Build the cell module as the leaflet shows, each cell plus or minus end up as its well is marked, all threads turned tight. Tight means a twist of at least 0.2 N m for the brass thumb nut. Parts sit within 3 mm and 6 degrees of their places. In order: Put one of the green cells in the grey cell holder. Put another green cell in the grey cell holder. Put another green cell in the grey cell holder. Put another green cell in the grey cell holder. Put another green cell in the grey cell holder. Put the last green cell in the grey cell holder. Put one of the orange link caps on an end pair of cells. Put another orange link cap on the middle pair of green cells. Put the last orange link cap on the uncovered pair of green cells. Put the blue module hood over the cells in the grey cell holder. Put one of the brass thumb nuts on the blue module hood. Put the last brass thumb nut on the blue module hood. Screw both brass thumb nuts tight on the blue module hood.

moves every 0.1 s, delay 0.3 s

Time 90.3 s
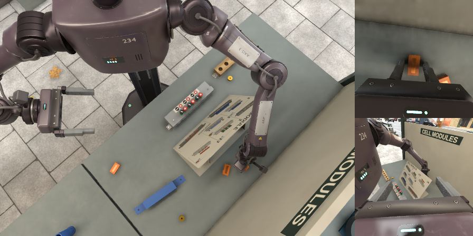C576 R441653293594533510515484402110e334676334 L581788262519597482430500429047e573671331

L500500501500500500460
L499500501500500500460
hold
L499499501500500500460
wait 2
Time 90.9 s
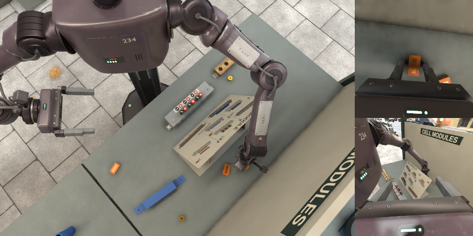C576 R441653293594533510515484402110e334676334 L582788262519597482430500429047e573671331

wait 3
L500491501
L500480502500501500500
L500467504499504500500
L500457507500507500500
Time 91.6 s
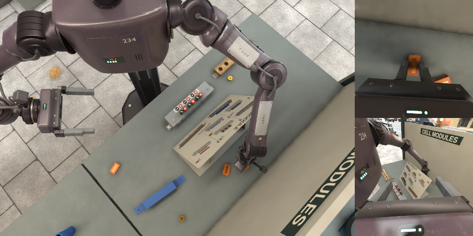C576 R441653293594533510515484402110e334676334 L581788262519597482430500429028e573671331

L500451511500511500500
L499449514500515500500
L499448516500517501500
L499448516501518501500
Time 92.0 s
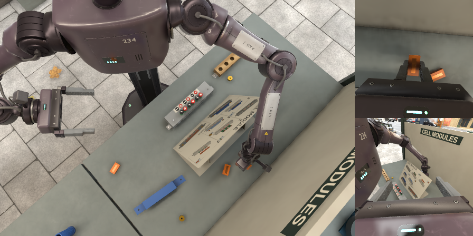C576 R441653293594532510515484402110e334676334 L581775263518596481426500433028e579664338

L499448516501518500500
L499448516500518500500
L499448517500518500500
L499448517500518500500
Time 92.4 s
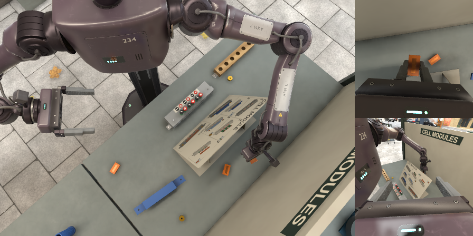C576 R441653294594533510516484402110e334676334 L581752270512597477411500453028e585651352

L499448517501517500500
L499448517501517501500
L495452515500518501500
L489459513500518500500
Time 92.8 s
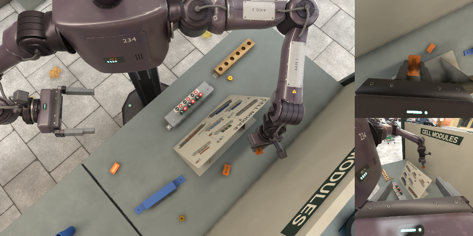C576 R441653293594533510516484402110e334676334 L581729277506596474402500480028e587643366

L477473509501516500500
L464488504501515500500
L453500500500515500500
L447507497500515501500
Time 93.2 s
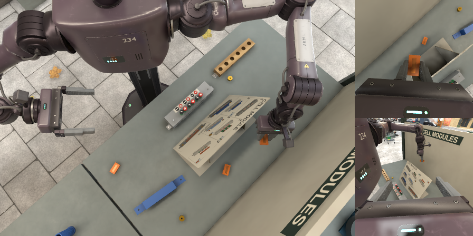C576 R441653294594533510516484402110e334676334 L579708284499596474400500506028e586639375

L445510498500514501500
L445509498500514500500
Re500500500 L446509499500514500500e500505468
L446510499500514500500
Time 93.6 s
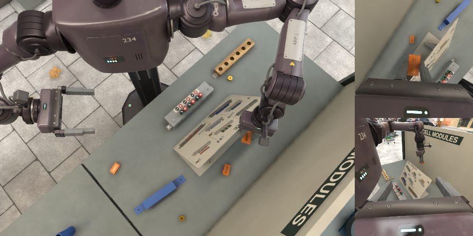C576 R441653293594533510515484402110e334676334 L560707284492597475404500529028e586640371

L446509498499514500500
L446510499500514501500
L447509499500514501500
L450511501500513500500
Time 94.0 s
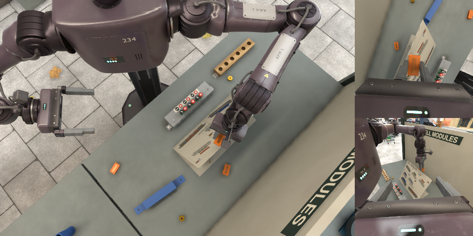C576 R441653293594533510515484402110e334676334 L535711282488597477413501549028e586643357

L460515509500511500500
L471520519500508500500
L485527530500504501500
L497532538499502501500
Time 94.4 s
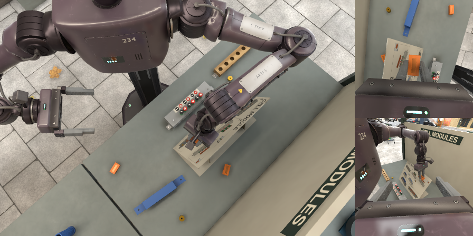C576 R441653293594533510515484402110e334676334 L512717281483597481426500567028e582647338

L503534542
L504534542500500500500
L504535541
L503535541
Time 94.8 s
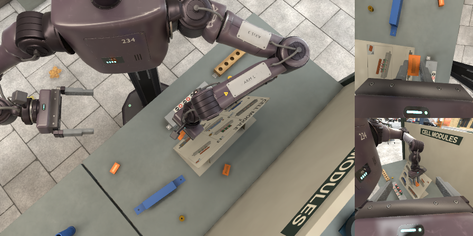C576 R440653293594532510515484402110e335676334 L504726290481597482431500572028e582653338

L502535541
L501534541
L502532535
L502529527
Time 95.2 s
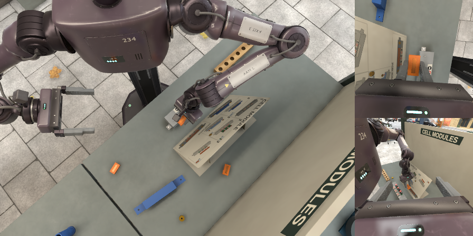C576 R441653294594533510515484402110e334676334 L505742309481597482431500573028e585655351

L502522516
L501514507
L499510502e500503494
L499509501
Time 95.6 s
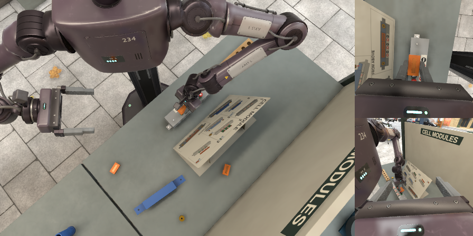C576 R441653294594533510516484402110e334676334 L506759326482597483431500573028e585656360

hold
hold
hold
L500500501
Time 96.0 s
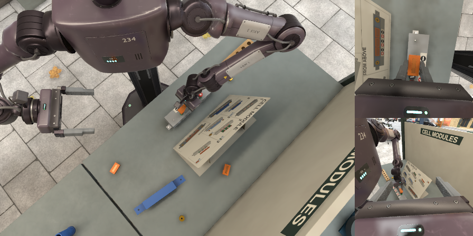C576 R441653293594533510515484402110e334676334 L506765328481597482431500573028e585658359

hold
L500503500
L500506501
L500508501
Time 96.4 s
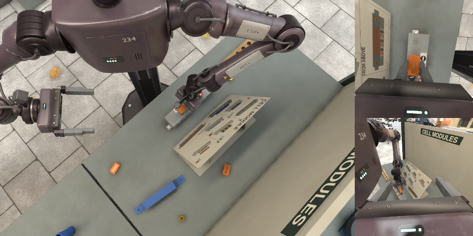C576 R441653294594532510515484402110e334676334 L506765328481597482431500573028e585658359

L500509501500499500500
L500508501
L500506501
L500504501
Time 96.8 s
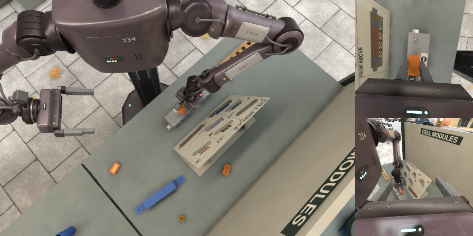C576 R441653293594533510515484402110e334676334 L506768328481597482431500573028e584659358

hold
hold
L500502501500500500516
hold
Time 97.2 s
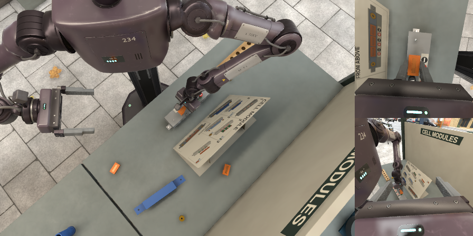C576 R441653294594533510515484402110e334676334 L506770328481597482431500572028e584661357

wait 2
L500500501
hold
L500495501
L500490501
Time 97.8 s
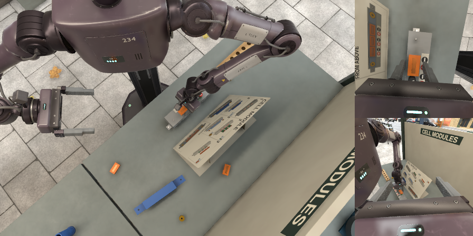C576 R441653293594532510515484402110e334676334 L506771328482597482431500572044e584661357

L499482500
L496475498499500501500
L488477492498499502503
L477485483496498503500
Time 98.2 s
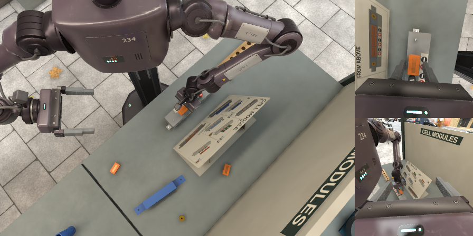C576 R441653293594533510515484402110e334676334 L506768328481597482431500572044e584660358

L468495475494497504500
L461504470493496505500
L458508468493496506500
L458508468493497506500
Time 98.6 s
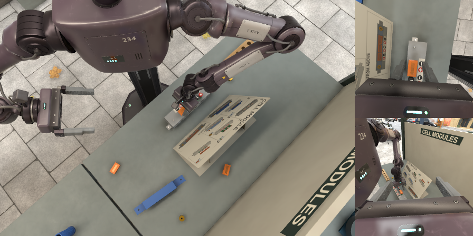C576 R441653294594533510515484402110e334676334 L501759324479595478430501571044e584659357

L458508468492496506500e476529470
L458508468492496506500
L459508468493496506500
L459508468493496506500
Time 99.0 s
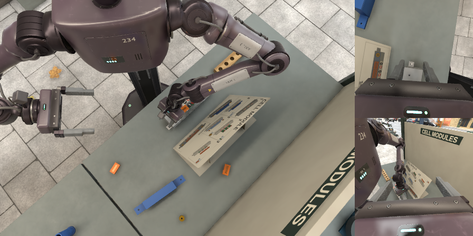C576 R441653293594533510515484402110e334676334 L483762309473591467426502567047e577674344

L459508468492496506500
L459507468492497506500
L460507468492497506500
L460508468492496506500
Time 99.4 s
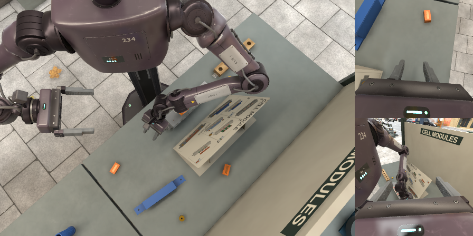C576 R441653293594532510515484402110e334676334 L464766294468584456421502562047e564686332

L460508469492496506500
L460507469492496506500
L462507470493497506500
L465507471493497506500
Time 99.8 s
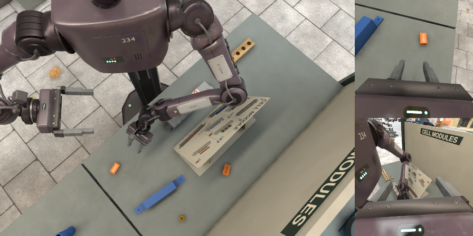C576 R441653293594533510515484402110e334676334 L445770279463575444418502557047e548695324

L473505477494497505500
L483503486496498503500
L491501493
L498500498
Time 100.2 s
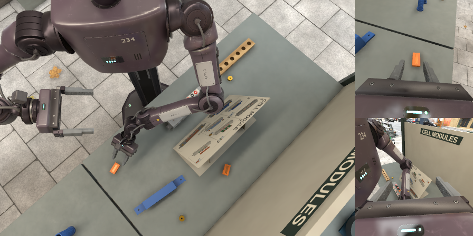C576 R440653293594532510515484402110e334676334 L428773264461564435414500552047e529700319

hold
hold
hold
hold
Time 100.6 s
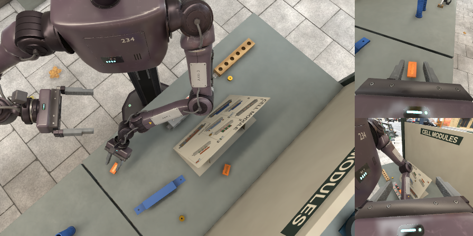C576 R440653293594532510515484402110e334676334 L422774260460561432413500550047e522701318

hold
L502500502
hold
hold
hold
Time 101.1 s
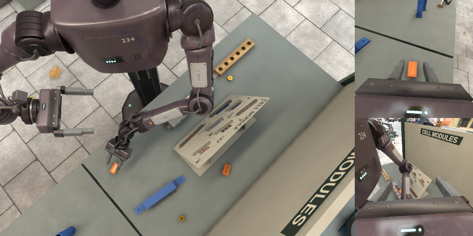C576 R440653293594532510515484402110e334676334 L422774260460561432414500550047e522701318

L499512498
L497525495
L497526495
L498520496
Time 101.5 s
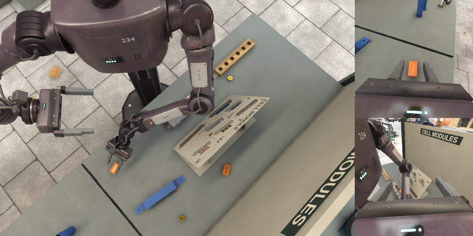C576 R441653293594532510515484402110e334676334 L423775260460561432414500550047e522701318

L499513498
L500506500
hold
hold
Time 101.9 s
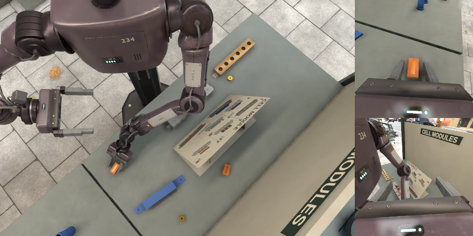C576 R440653293594532510515484402110e334676334 L421786257460561432414500550047e514703320

L501499501500500500460
L501500500499500500460
L501500500499500500460
L500499501500500500460
L501499501500500500472
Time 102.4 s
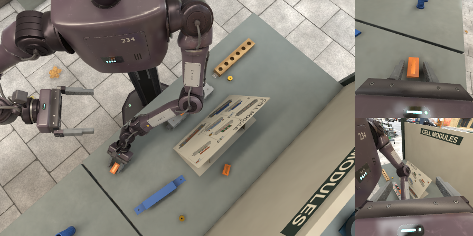C576 R441653293594532510515484402110e334676334 L421787257460561432414500550047e513704321

L501499501
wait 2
L501491501
L503483502
L511476503500501501500
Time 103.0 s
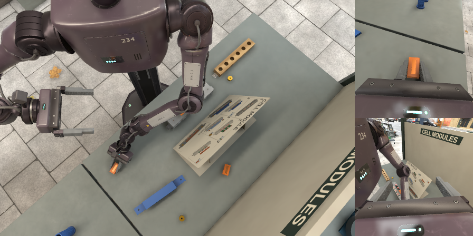C576 R440653293594532510515484402110e334676334 L421787257460561431414500550028e513704321

L521473504500502501500
L534477506500503500500
L544483508500504500500
L549486509500505500500
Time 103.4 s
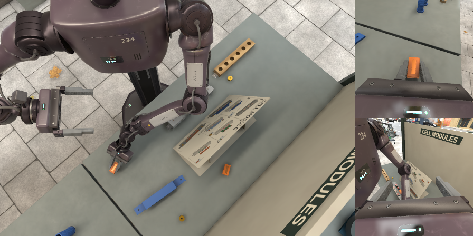C576 R440653293594532510515484402110e334676334 L423781257460561432414500551028e519702319

L550488510500505500500
L550488511500505500500
L549489513499505500500
L546490520499504500500
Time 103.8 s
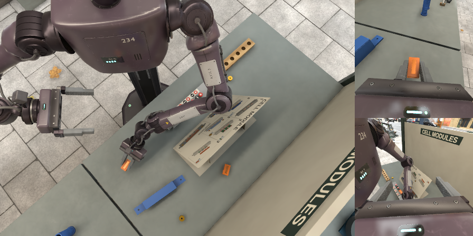C576 R441653293594532510515484402110e335676334 L441773261456561434417500556028e540696319

L542491527500503501500
L537493536500503501500
L533493541500503500500
L532494544500503500500
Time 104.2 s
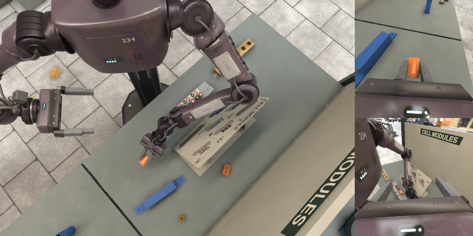C576 R441653293594532510515484402110e335676334 L462768267451561437421501562028e560685326

L532495544500503500500
L531495544
L531494544500502500500
L532494544500503500500
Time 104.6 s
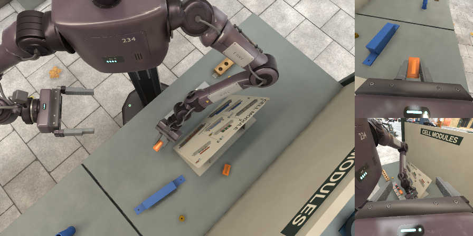C576 R441653293594532510515484402110e335676334 L478765284448561440424500565028e573677339

L531494544500503500500
L531494544499503500500
L531495543499503501500
L531495544500502501500
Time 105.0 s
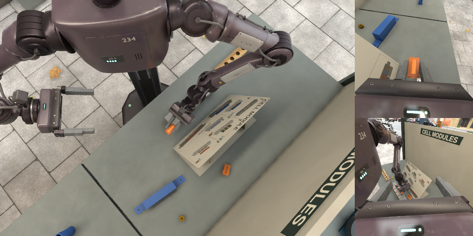C576 R441653293594532510515484402110e334676334 L492762304446561442427500568028e582666353

L531495542500502500500
L526499536500502500500
L519504528500502500500
L511506517
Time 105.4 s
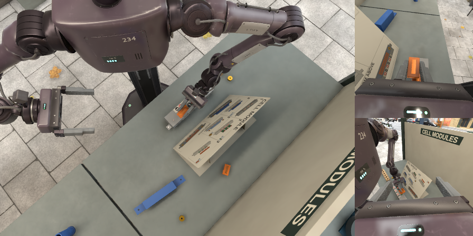C576 R441653294594532510515484402110e334676334 L506760324444561444429500571028e585654367

L505507508
L501509503
L499509500
hold
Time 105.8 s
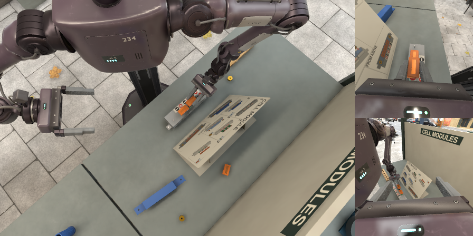C576 R441653294594533510515484402110e334675334 L515760336442560445431500573028e586649371

L500501501
hold
hold
hold
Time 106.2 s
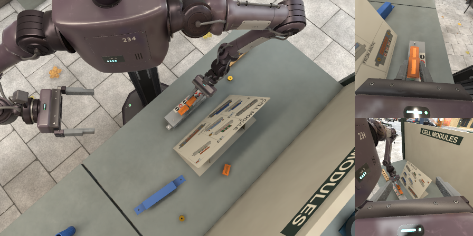C576 R441653293594533510515484402110e334675334 L515764336442561445431500573028e586653369

hold
L499500500
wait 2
L499499501
hold
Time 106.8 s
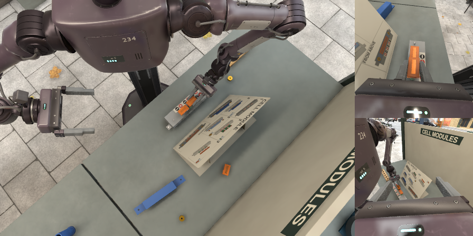C576 R441653293594533510515484402110e334676334 L515764336442561445431500573028e586653369

hold
L500502501
L500505501
L500507501
L499509501
L499509501e499508499
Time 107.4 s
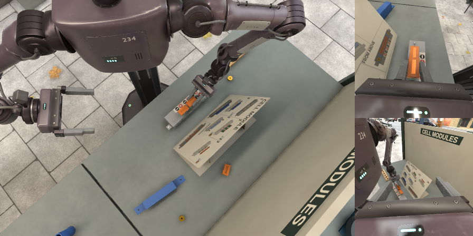C576 R441653293594533510515484402110e334675334 L515764336442561445431500573028e585653369

L500507501
hold
hold
hold
